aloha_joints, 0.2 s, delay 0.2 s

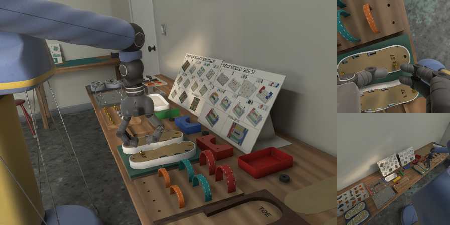R joints 90 70 -107 115 -73 -8 -42, 605 -480 64, 1 0 -100, -100 8 -1, 27, tips 0 -26 159, 15 24 160, -15 24 160. Torso joints 778. Base. Camera 672 -1404 474, 3 95 -32, 99 -7 -9
[1.563, 1.221, -1.875, 2.000, -1.279, -0.140, -0.731, 0.18, 0.000, -0.026, 0.159, 0.015, 0.024, 0.160, -0.015, 0.024, 0.160, 0.778, 0.000, 0.000, 0.000]

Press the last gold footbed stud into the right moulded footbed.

[1.602, 1.226, -1.924, 2.017, -1.265, -0.143, -1.202, 0.18, 0.000, -0.026, 0.159, 0.015, 0.024, 0.160, -0.015, 0.024, 0.161, 0.777, 0.000, 0.000, 0.000]
